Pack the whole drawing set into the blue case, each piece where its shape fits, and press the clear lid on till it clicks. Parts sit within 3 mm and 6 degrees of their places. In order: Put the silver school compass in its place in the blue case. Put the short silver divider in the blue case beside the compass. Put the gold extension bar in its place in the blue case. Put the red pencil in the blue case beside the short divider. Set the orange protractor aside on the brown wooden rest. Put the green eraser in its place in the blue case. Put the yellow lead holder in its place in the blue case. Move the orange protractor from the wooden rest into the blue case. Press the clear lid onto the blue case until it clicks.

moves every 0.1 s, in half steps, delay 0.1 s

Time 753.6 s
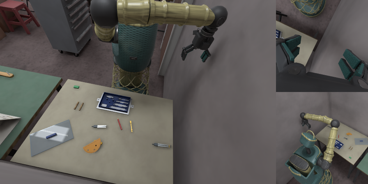C553 R590610401500600500600500501112e472554383

hold
B495500500
B483500500
B472500500
B471500500
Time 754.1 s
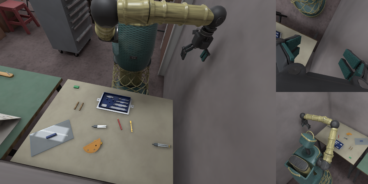C553 R590610405500600501600500501112e472554386

B481500500
hold
hold
hold
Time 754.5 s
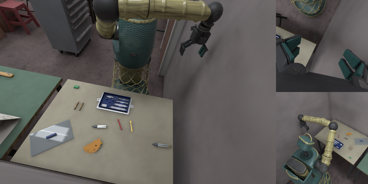C553 R590610412500600500600500501112e471554395

hold
hold
hold
R493510476500500500460
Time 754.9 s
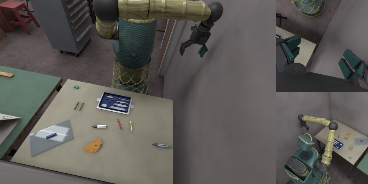C553 R590610413500600500600500501112e471554395

R483520448500500500460
R474534418500500500460
R468542403500504500460
R469544400500522500461
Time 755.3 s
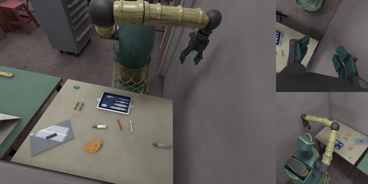C553 R586615400500600500600500501068e468558391

R471540408500544500500
R475534422498564501500
R481528438498574501500e484484509
R484522445497578500500e488476514
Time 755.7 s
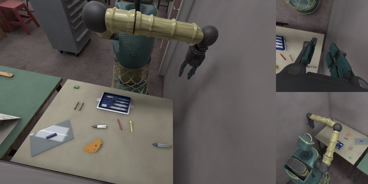C553 R580625380499600501591501459039e461561388

R485520447499578498500e490478514
R482524447500578500500
R483526448500578500500
R483524448497578500500
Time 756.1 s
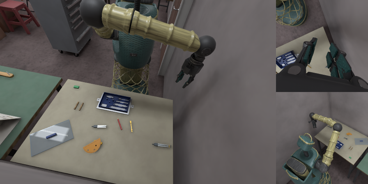C553 R576630368500600501553501415039e459558390

R483522448497578500500
R483524448500578500500
R485524447500578500500
R485524447498578501500e512484514
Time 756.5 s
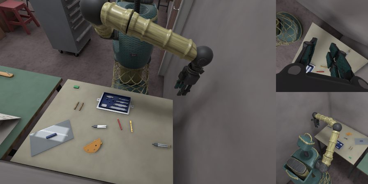C553 R573635357500600501497501400039e460556392

R483524448498578501500e515484514
R483526448499578498500e514488510
R483528448499578498500
R483526448498578501500
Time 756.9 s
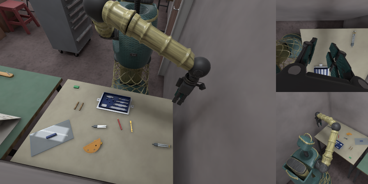C553 R570640347500600500448501414039e463554393

R484526450498578501500
R483526448498578501500
R483528448499578498500e525498507
R484528450499578498500e519508499
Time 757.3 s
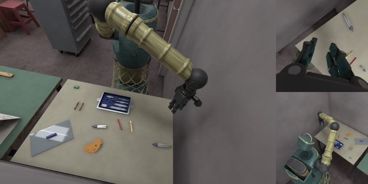C553 R566646336500600501410500457039e467554394

R484528450498578501500e508524484
R484530450498578501500e504530478
R484532450499578498500e501532477
R484532453499578498500e508526484
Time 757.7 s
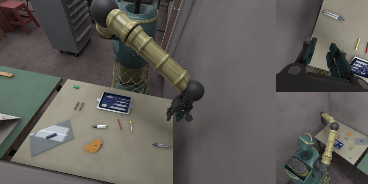C553 R563652325500600500401500514039e470558392

R485532452500578500500e505532479
R485532452498578501500e507534478
R484536453498578501500e500540476
R485534454500578500500e506536481
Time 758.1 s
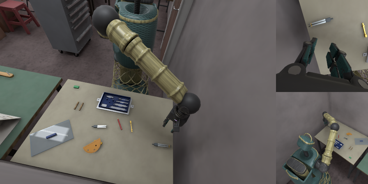C553 R559659314500600500425500566039e471565387

R486534456499578498500e505536479
R487538458497578500500e505538479
R486544456498578501500e510538483
R486552456500570500500e507550478
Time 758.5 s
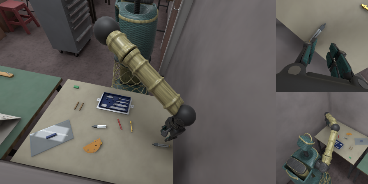C553 R556667305500600500474500597039e472573383

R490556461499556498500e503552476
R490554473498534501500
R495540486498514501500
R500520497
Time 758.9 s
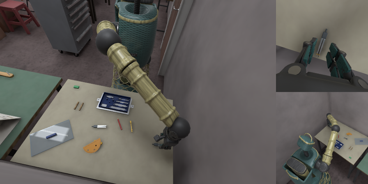C553 R554679297500600501509499600039e473583378

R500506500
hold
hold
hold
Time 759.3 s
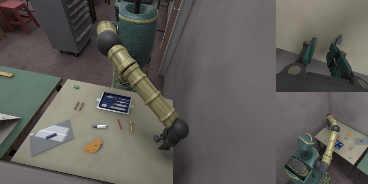C553 R554681297500600500509500600039e474585378

hold
R505484518500502500500
R511474536500504500500
R516482557500508500500
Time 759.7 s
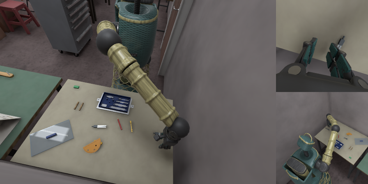C553 R555679299500600500510500599039e474583378

R518502568500508500500
R516520550500506500500
R508524526
R503520508
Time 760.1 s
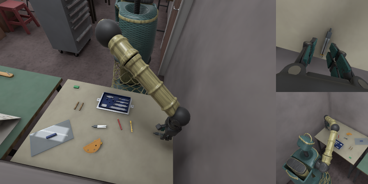C553 R558680311500600499515501599039e473576382

R501508502502500499500
hold
hold
R500502507
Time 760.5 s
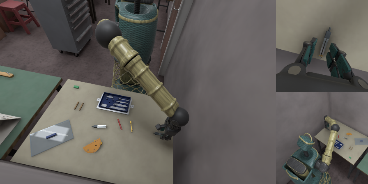C553 R558681311500600500515500599039e473576381

R500508514
R499516513500498500500
R501522504
R500524500
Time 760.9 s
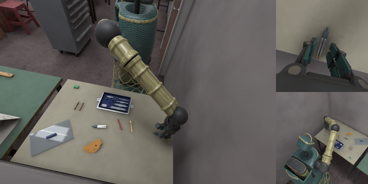C553 R558685313500600500514500599039e473577381

R500522500
R500514500
R500508500500500500469
R500504500
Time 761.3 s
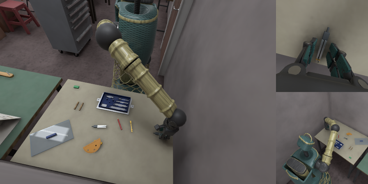C553 R558688313500600500514500599033e473579380

hold
hold
R500496500
R498472501
R492446506498496501504
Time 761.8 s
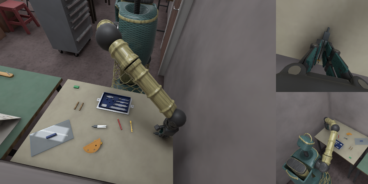C553 R558688313500600500514500599015e473578381

R471432518497472502500
R451440532496446501500
R439456535494430502500
R436474538493424505500
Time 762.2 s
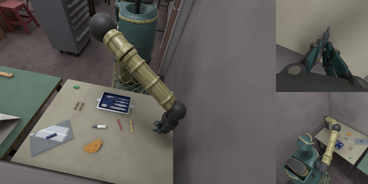C553 R551675318500600497487503599015e460567384

R439486538496422508500
R440490537496422508500
R438494537496424508500
R437496539494422509500e426484513
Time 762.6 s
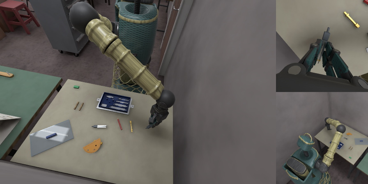C553 R538672326499600491435506575015e443563386

R439498538495422511500e430486515
R437500539495422513500e427492515
R437500539495422513500e426496516
R437500539495422513500
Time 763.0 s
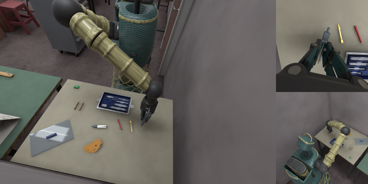C553 R526672333498599486406503534015e431561389

R439498538496424515500
R440500537497424517500
R439500538497424517500
R439500538495424518500
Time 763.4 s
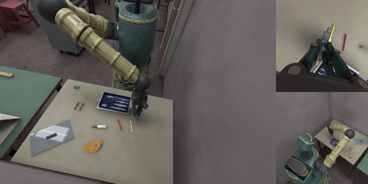C553 R512672341497598480403492477015e415560393

R439502538497424520500
R439504538496424522500
R439506538496424522500
R439510538496426522500
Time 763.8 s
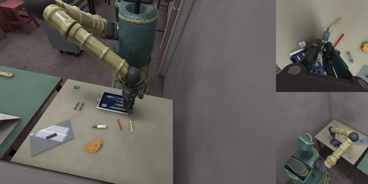C553 R497672350496596474438477425015e398560400

R439518538498434521500
R444526535498444518500
R460530526498466511500
R477530516499486506500
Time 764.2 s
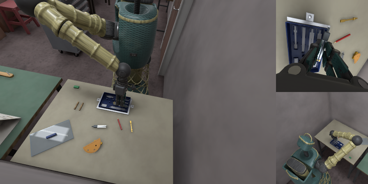C553 R486676357495595470478470407015e389561405

R492520506
hold
hold
hold
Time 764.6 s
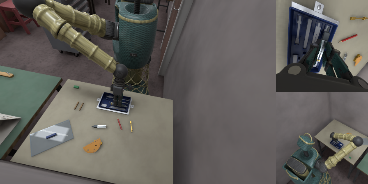C553 R483680359495595469485469406015e387563405

hold
R504502495503502500500
R507506493507502503500
R506516491
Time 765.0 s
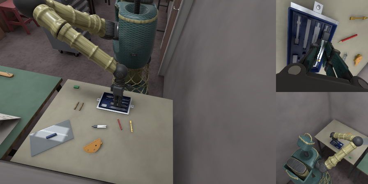C553 R483680359494595471484470406015e388563404

R501522492
R498524494
R499518496
R500512497
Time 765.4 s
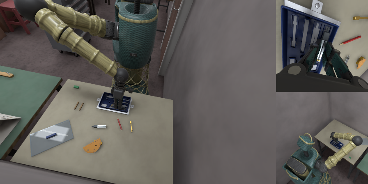C553 R483685357494596472484472405015e390565401

R500506500
hold
hold
hold
R501500502500500500510
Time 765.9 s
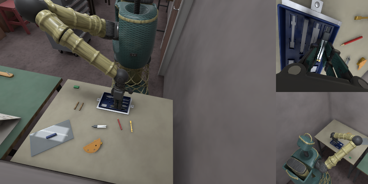C553 R483686357494596472484471405015e390566400

R501500502500500500504
R501484504
R500460507
R496446501499516496520
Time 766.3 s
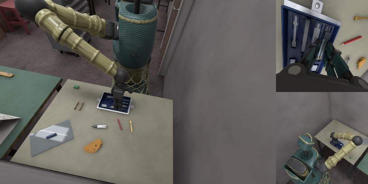C553 R483683358494596472484472405019e389564403

R486452480501544487500
R479470463503566480500
R478486462503574480500e482508505
R480492468503576480500e487510502
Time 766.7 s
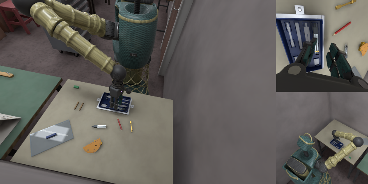C553 R480675352494597476444477420039e385563406

R481494469503578480500e490506502
R480496468502578482500e494504502
R480498468503578483500
R481496467504578485500
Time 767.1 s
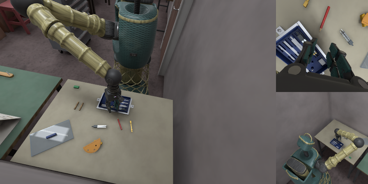C553 R475675345496598482407490465039e383564406

R481498467504578485500
R480500468505578487500
R480500468504578488500
R480500468505578489500
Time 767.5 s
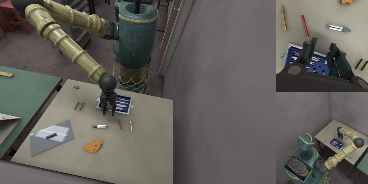C553 R471674338497599488403500522039e384564406

R480500468505578489500
R480502468506580491500
R480504468505580494500
R481506467505578494500
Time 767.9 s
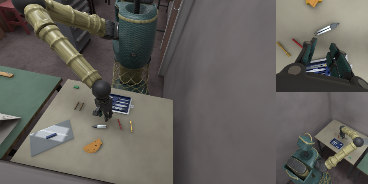C553 R467675332499600493427504568039e386563405

R480508468505580494500
R480510472507576495500
R483514473506570498500
R488520476504554499500
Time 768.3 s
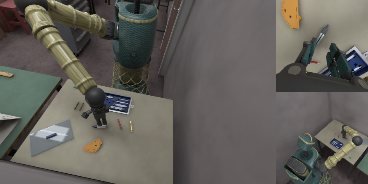C553 R463677325500600498476502597039e390562403

R489526481502532499500
R492524489500514500500
R497512495500504500500
hold
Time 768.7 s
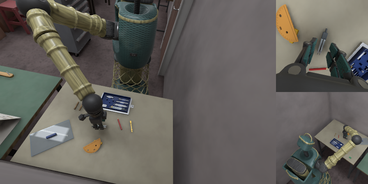C553 R461682322500600500497500600039e393564400

hold
hold
hold
R506514501
R508526501
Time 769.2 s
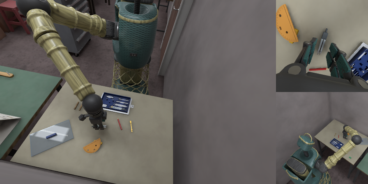C553 R461682322500600500497500600039e393564400

R507530500
R503524498
R500516500
R500510500500500500469
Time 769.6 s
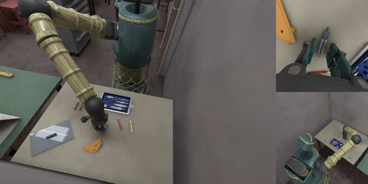C553 R462688321500600500497500600039e394567397

hold
hold
hold
R501494502
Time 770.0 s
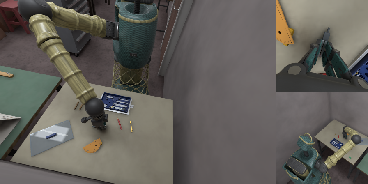C553 R462689321500600500497500600015e395567397

R502472503
R505446507500494500504
R511442519498466501500
R516454530497438502500
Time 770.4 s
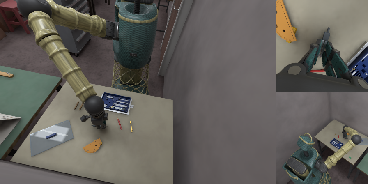C553 R462683322500600500495500600015e394564399

R519470533497424502500
R520480535498422501500
R521486537498422501500
R521490537497420502500
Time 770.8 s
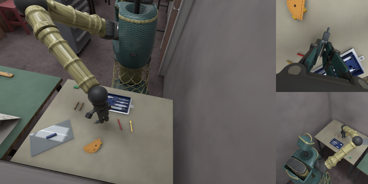C553 R466675330500600497440502580015e387564404

R519494538498420504500
R520496539498422504500
R522496538498422504500
R522498538497422507500
